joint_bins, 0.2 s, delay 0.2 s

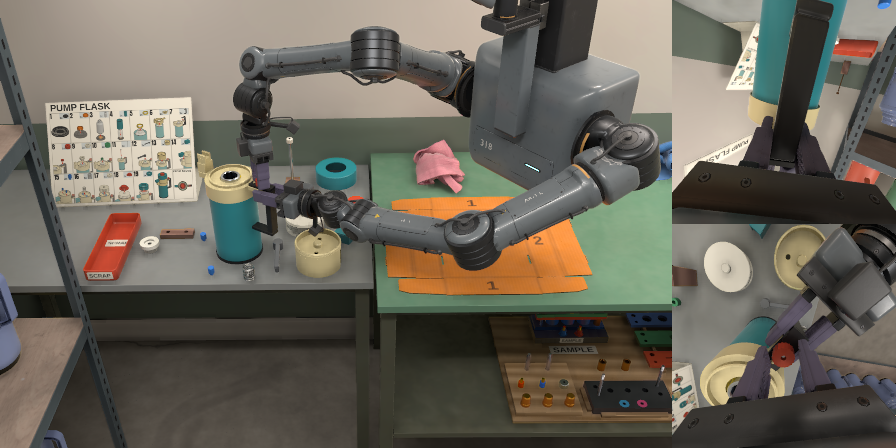R joints 121 -17 115 98 71 27 -153, 486 -417 986, 0 0 -100, 28 96 0, 37. L joints 65 -16 -98 62 11 -10 69, 486 -415 951, 37 -92 -8, 93 37 0, 29. Torso joints 335. Base. Camera 1207 895 1876, -48 -67 -57, -80 60 -3

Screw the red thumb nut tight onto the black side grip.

135 131 138 130 118 133 197 63 128 128 128 128 128 128 128 56 128 128 128 128
